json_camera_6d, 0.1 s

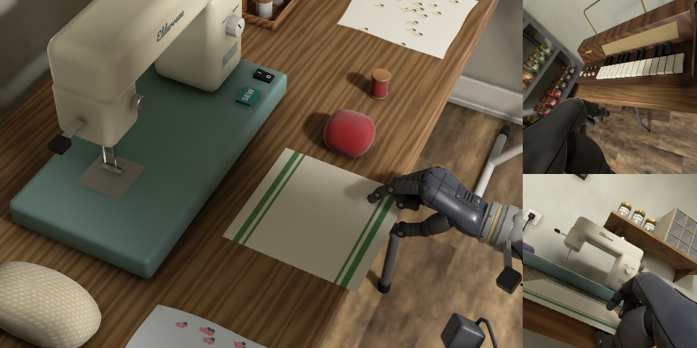R 172 53 1227, -81 20 56, -44 -83 -33, 20, tips 15 22 125, 15 71 126, 6 44 75, -10 40 66, -22 39 60. L 87 311 674, -3 70 72, 94 -21 25, 96, tips 15 12 123, 21 -106 124, 4 -106 125, -13 -107 122, -28 -104 102. Camera 1680, 3 -70 -72
{"right": {"position": [0.172, 0.053, 1.227], "rotation": [-0.397, 0.512, -0.762, -0.441, -0.834, -0.331], "gripper": 0.020, "thumb": [0.015, 0.022, 0.125], "index": [0.015, 0.071, 0.126], "middle": [0.006, 0.044, 0.075], "ring": [-0.010, 0.040, 0.066], "little": [-0.022, 0.039, 0.060]}, "left": {"position": [0.087, 0.311, 0.674], "rotation": [-0.327, -0.685, 0.651, 0.944, -0.213, 0.250], "gripper": 0.096, "thumb": [0.015, 0.012, 0.123], "index": [0.021, -0.106, 0.124], "middle": [0.004, -0.106, 0.125], "ring": [-0.013, -0.107, 0.122], "little": [-0.028, -0.104, 0.102]}}

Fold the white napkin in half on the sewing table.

{"right": {"position": [0.175, 0.052, 1.222], "rotation": [-0.396, 0.512, -0.762, -0.441, -0.835, -0.331], "gripper": 0.012, "thumb": [0.015, 0.027, 0.125], "index": [0.015, 0.064, 0.126], "middle": [0.006, 0.044, 0.075], "ring": [-0.010, 0.040, 0.067], "little": [-0.021, 0.039, 0.060]}, "left": {"position": [0.087, 0.311, 0.674], "rotation": [-0.327, -0.686, 0.650, 0.944, -0.212, 0.251], "gripper": 0.096, "thumb": [0.015, 0.012, 0.123], "index": [0.021, -0.106, 0.124], "middle": [0.004, -0.106, 0.125], "ring": [-0.013, -0.107, 0.122], "little": [-0.028, -0.104, 0.102]}}
